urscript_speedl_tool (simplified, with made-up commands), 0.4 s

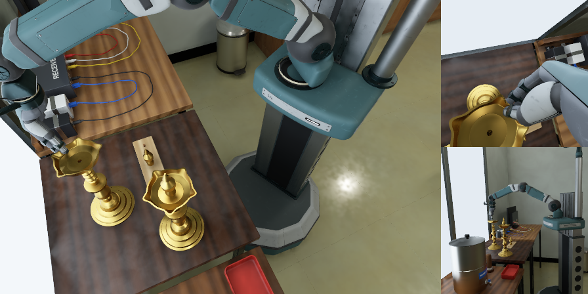R -369 574 377, 49 81 -33, -69 59 42, 0, tips 15 42 124, 21 53 125, 5 54 125. Base. Camera 855, 1 83 56, 100 -1 0

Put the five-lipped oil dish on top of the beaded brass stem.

speedl(in_tool([0.000, 0.005, 0.000, 0.00, 0.00, 0.00]), a=5)
rq_move(255)
set_thumb([0.000, 0.000, 0.000])
set_index([0.000, -0.002, -0.003])
set_middle([0.000, 0.000, 0.000])
set_base([0.000, 0.000, 0.000])
